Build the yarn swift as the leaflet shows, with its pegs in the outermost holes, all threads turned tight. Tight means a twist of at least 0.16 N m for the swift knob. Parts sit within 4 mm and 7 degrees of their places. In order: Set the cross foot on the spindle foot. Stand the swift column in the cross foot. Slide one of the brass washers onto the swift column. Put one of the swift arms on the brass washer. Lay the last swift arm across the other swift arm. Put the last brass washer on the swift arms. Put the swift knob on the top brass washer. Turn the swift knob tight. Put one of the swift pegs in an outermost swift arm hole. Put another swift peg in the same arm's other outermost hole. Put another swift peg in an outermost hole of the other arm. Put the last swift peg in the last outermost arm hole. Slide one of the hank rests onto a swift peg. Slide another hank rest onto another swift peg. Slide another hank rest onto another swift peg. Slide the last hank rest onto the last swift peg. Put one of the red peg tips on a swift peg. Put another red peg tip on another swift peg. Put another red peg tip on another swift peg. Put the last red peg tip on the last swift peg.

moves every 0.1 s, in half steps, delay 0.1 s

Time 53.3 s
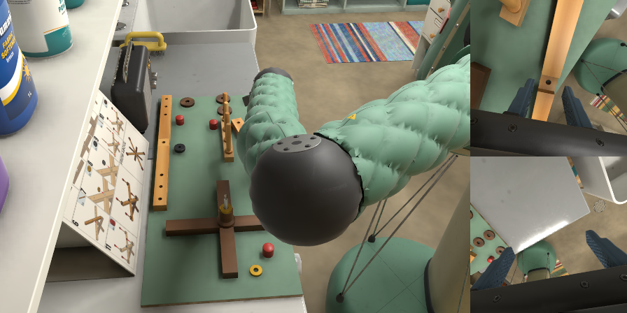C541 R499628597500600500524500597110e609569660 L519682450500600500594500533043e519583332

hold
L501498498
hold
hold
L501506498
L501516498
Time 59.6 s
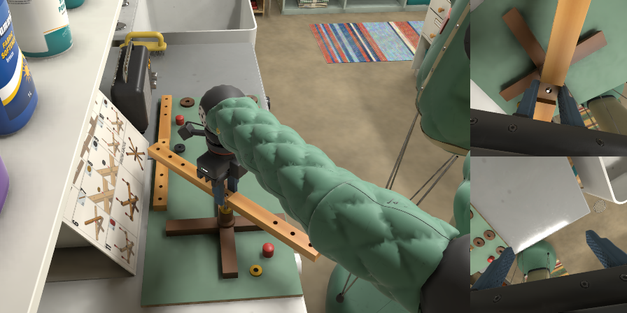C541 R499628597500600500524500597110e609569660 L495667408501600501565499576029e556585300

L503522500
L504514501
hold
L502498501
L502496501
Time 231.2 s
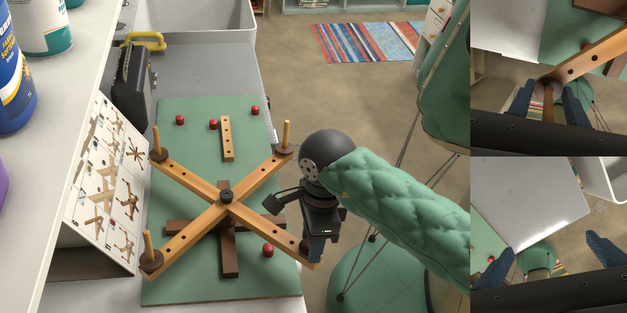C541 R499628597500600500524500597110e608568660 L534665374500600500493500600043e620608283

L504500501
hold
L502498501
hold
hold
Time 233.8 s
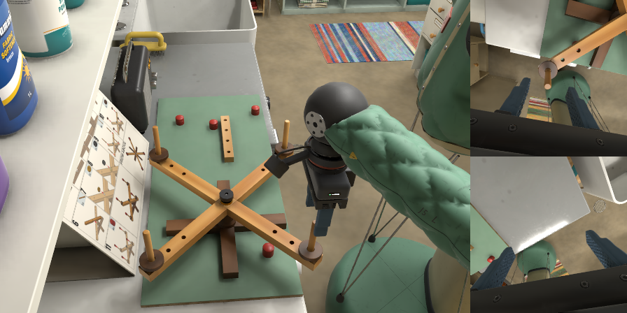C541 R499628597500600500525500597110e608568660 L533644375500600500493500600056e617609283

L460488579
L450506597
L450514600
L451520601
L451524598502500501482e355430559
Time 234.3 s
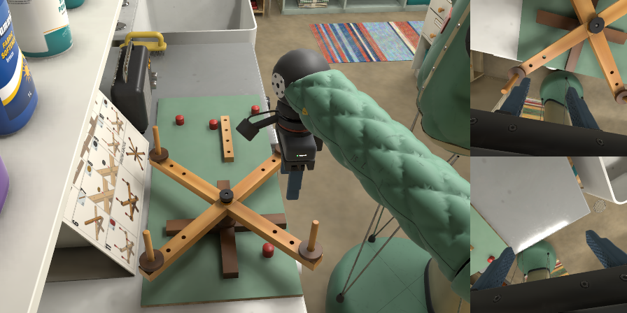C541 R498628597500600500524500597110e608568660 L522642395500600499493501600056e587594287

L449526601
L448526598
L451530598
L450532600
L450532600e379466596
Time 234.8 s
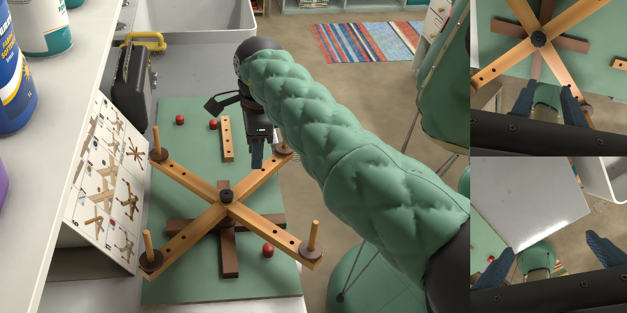C541 R499628597500600500524500597110e609568660 L508649420500600500493500600038e553579303

L448532598e387470598
L450534597
L448534598
L450534597
L448534596e415502609
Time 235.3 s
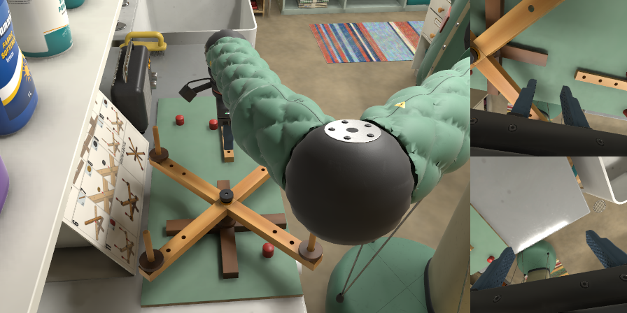C541 R499628597500600500524500597110e609568660 L494659445500600499493501600038e525573327

L450534594e424504609
L448532596e428512610
L448534596e435518608
L448534596e439524612
L450534594e446528610
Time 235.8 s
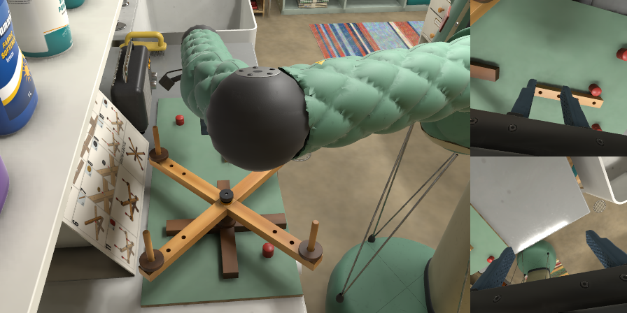C541 R499628597500600500524500597110e609568660 L480668471500600500493501600038e506574353

L448534596e451528614
L449532588e459528608
L453530581e466532600
L462524568e473534585
L471518552e480530568
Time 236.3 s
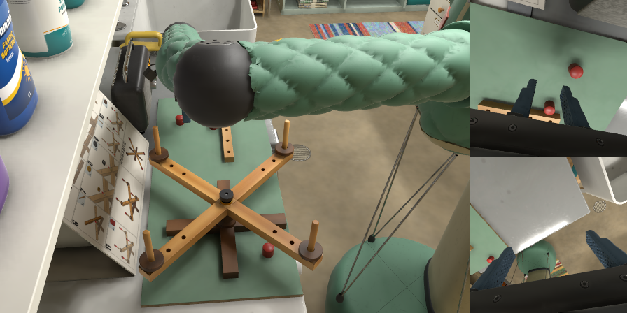C541 R499628598500600500524500597110e609568660 L467678495500600499493501600038e495579379

L480512535e486522552
L486506519
hold
L500498500
hold
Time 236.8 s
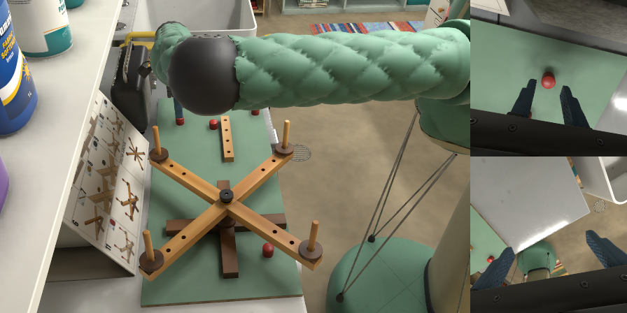C541 R499628597500600500524500597110e609568660 L462681504500600500493500600038e492582388

L501498498
hold
hold
L501496496
L499498492
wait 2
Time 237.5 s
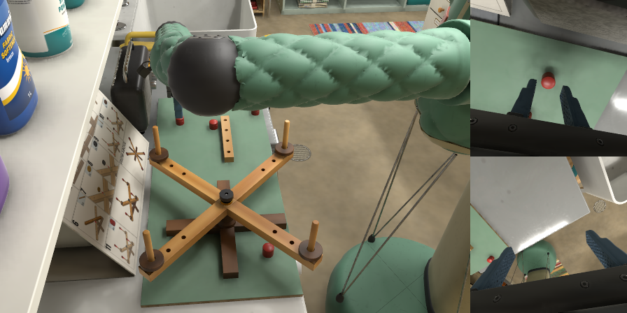C541 R499628597500600500524500597110e609568660 L461681504500600500493500600038e492582388

hold
L501504498
L501514498
L501524498
L501528498
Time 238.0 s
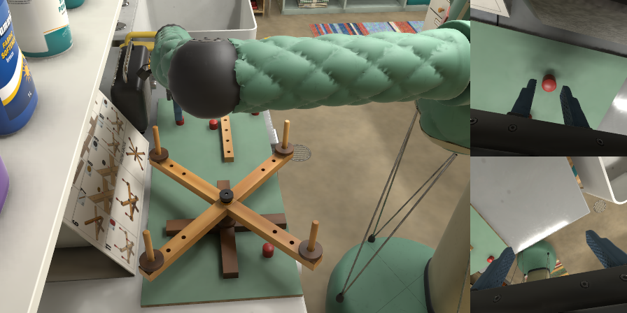C541 R499628597500600500524500597110e609568660 L461683503500600500493500600038e492583388

L503524497
L503514497
hold
hold
L501496498500500500462
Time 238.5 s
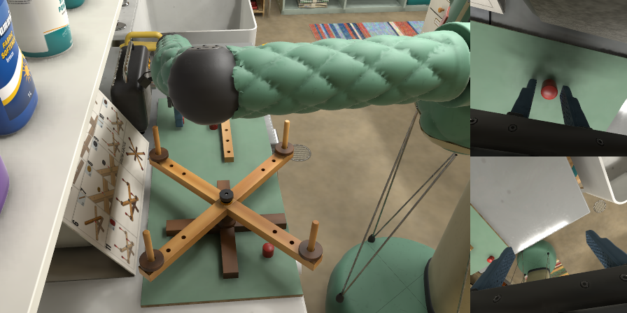C541 R499628597500600500524500597110e609568660 L461688503500600500493500600038e492586389

hold
hold
hold
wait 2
L503486497
L503472497e499490507
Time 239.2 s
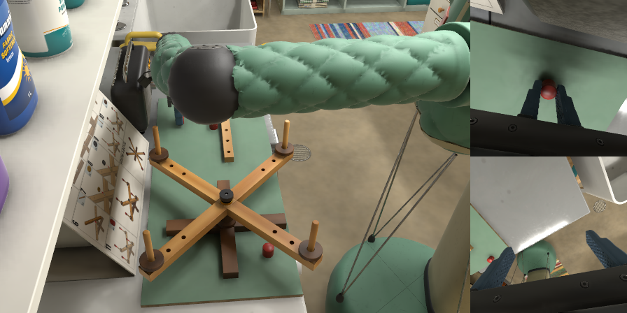C541 R499628597500600500524500597110e609568660 L461688503500600500493500600022e492586389

L501446496e500476506
L499426492e503470497
L498414472e508468475
L497406449e514462457
L495416427e519470442
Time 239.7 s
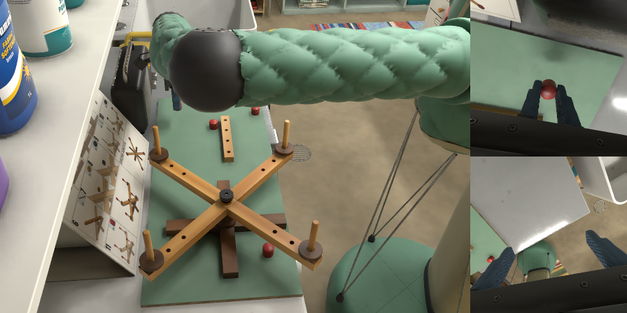C541 R499628597500600500524500597110e609568660 L461672500499600500493500600022e494578385

L494422415e523476435
L494432410e527480430
L494436407e531480429
L491438404e534484428
L492440400e536488428
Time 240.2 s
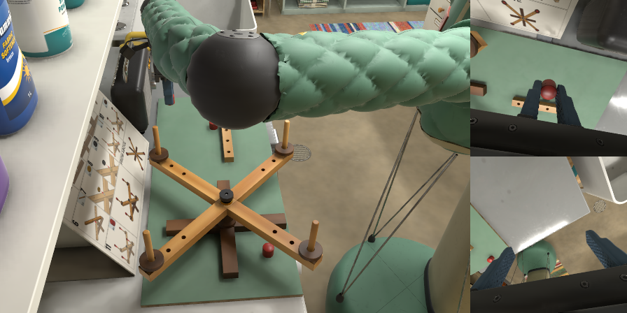C541 R499628597500600500524500597110e609568660 L459653478499600500493500600022e502569364

L492444400e538492429
L492446400e539496431
L493454401e538498438
L492464406e537502442
L495482421e528510456
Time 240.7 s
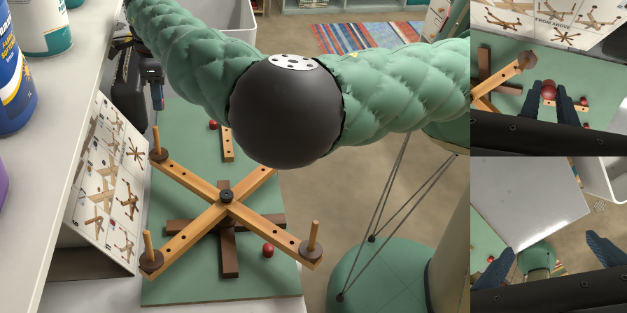C541 R499628597500600500524500597110e609568660 L457641455499600500493500600022e514566342

L496498438e519514469
L498510463e504510493
L499512483
L501506498
L503502500
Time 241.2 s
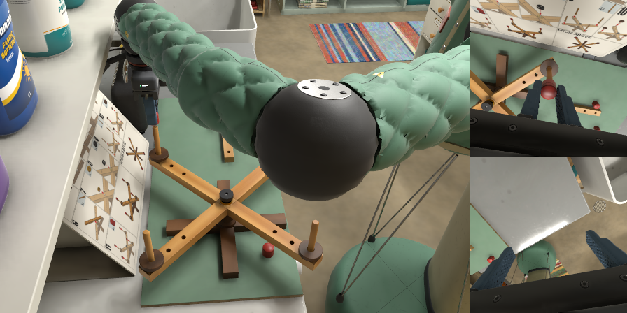C541 R499628597500600500525500597110e609568660 L456641441500600500493500600022e521567333

hold
hold
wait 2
L504496501
hold
hold
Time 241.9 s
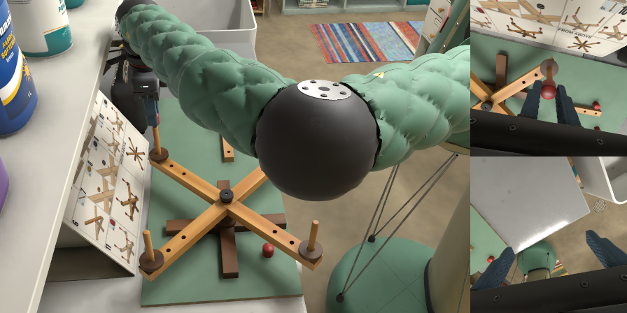C541 R499628597500600500524500597110e609568660 L456641441500600500493500600022e521568333

hold
L502504501
L502512501
L502514501
L503514500
L503512500
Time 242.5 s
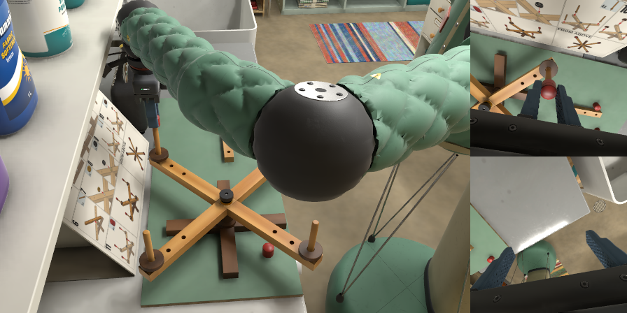C541 R499628597500600500524500597110e609568660 L456643442500600500493500600022e520568333

L503512497
L503510497
L501508498
hold
L503500500
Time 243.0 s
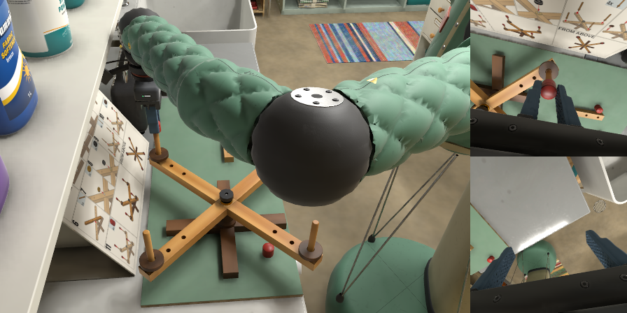C541 R499628597500600500524500597110e609568660 L456647442500600500493500600022e520570334

hold
hold
L501496498500500500513
hold
hold
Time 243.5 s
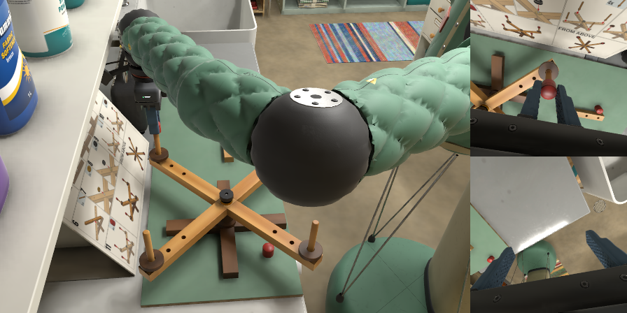C541 R499628597500600500524500597110e609568660 L456647442500600500493500600024e520570334

hold
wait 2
L503484500
L503470500
L508452507
L511446518e487478524
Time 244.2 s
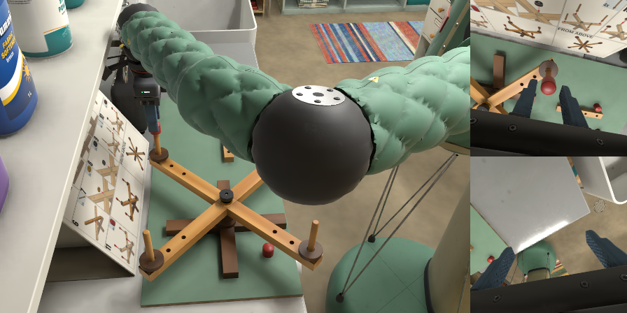C541 R499628597500600500524500597110e609568660 L456644442500600500493500600035e520569333

L524464542e478482534
L535494563e468490546
L545526579e457500561
L548546588500500500503e451508571
L550556589e450516576
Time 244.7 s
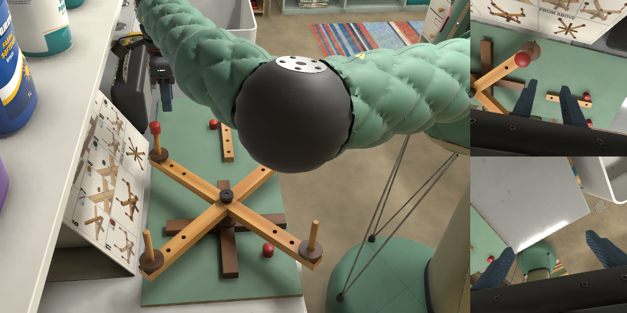C541 R499628597500600500525500597110e609568660 L464642457500600500493500600035e516565340

L548556588e450520578
L550558586e451524580
L550560586e453524584
L548564585e455530585
L547566583e456538589
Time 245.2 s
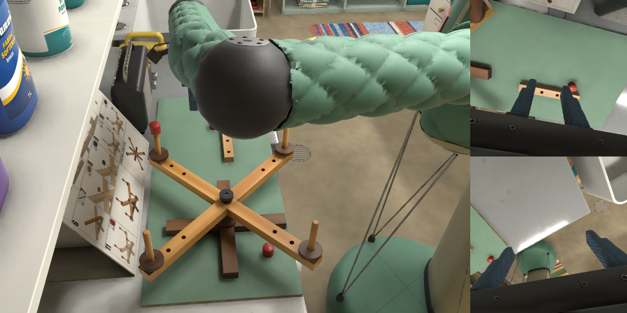C541 R499628597500600500524500597110e609568660 L476658480500600499493501600038e504569359

L543570575e462540583
L537570564e468540576
L529566546e475542565
L519554530e482540548
L512540513e489530528
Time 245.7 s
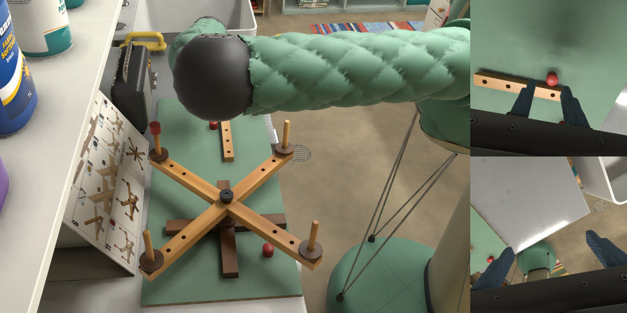C541 R499628598500600500524500597110e609568660 L484676497500600499493501600038e496577378

L506524505
L501510498
hold
hold
hold
hold
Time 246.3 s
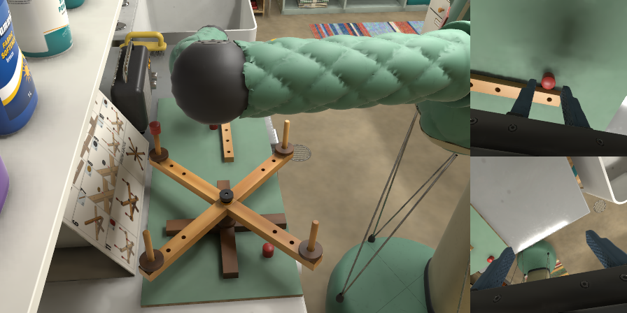C541 R499628597500600500524500597110e609568660 L485681499500600500493500600038e494580381

hold
L501498496
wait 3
L503504497
L501514498
L501524498
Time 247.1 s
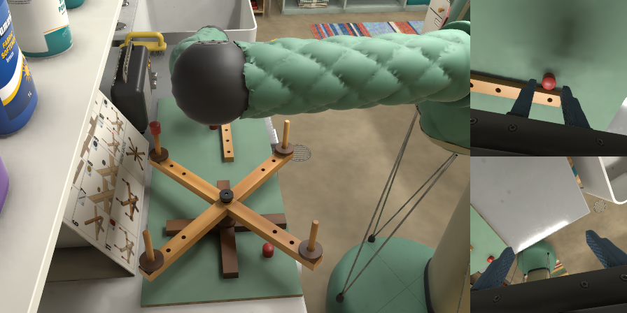C541 R499628597500600500524500597110e609568660 L485682498500600500493500600038e494581380

L500528497
L500522497
L501514498
hold
hold
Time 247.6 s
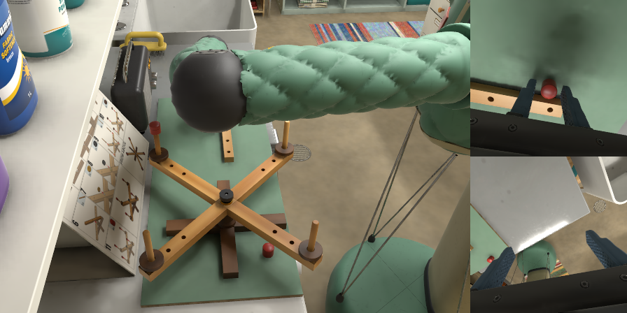C541 R499628597500600500524500597110e609568660 L485688498500600500493500600038e494584381

L503496497500500500461
hold
hold
L501498498
hold
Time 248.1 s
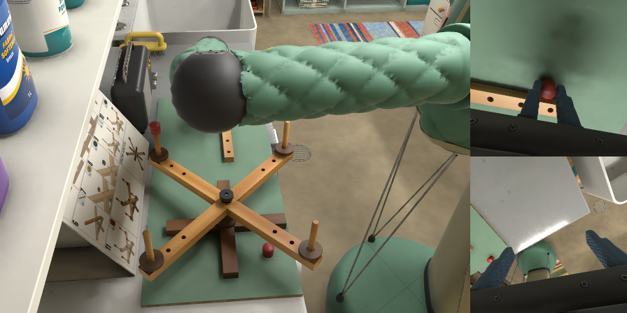C541 R499628597500600500524500597110e609568660 L485688498500600500493500600022e494585381

hold
L501484498
L503468497e500488500
L504442493e503474497
L507422483e507466483
L514412459e516460461
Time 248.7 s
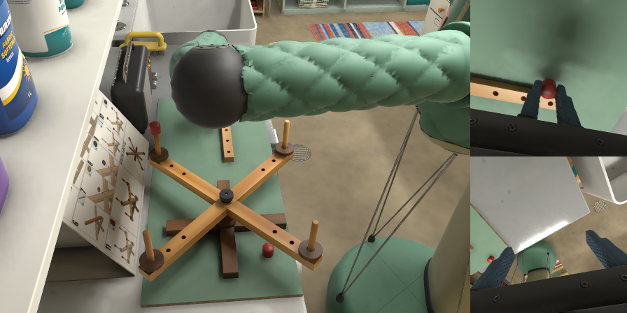C541 R499628597500600500524500597110e609568660 L486682498500600500493500600022e494581380

L525416435e525462435
L531424416e534470416
L536436407e540478412
L540444400e546482405
L540452397e552488402
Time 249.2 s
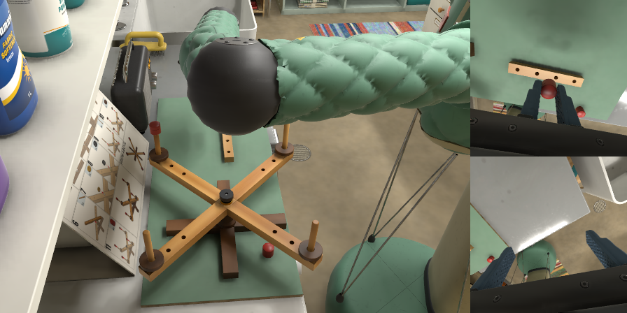C541 R499628597500600500524500597110e609568660 L492662482499600500493500600022e503570361

L540458397e556494406
L540464397e562502402
L541466395e569504403
L541468392
L544470389
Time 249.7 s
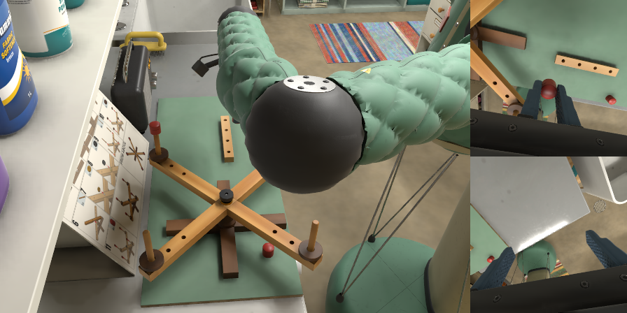C541 R499628597500600500525500597110e609568660 L502652455499600500493500600022e520568333

L542472391
L542474391
L542474391e605532411
L542476391e612538415
L541476390e618544423
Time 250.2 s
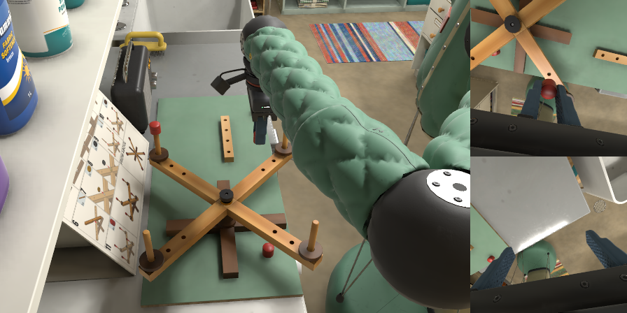C541 R499628597500600500524500597110e609568660 L513645428500600500493500600022e548575307

L541478392
L542478391
L542480391
L543482394
L541488395
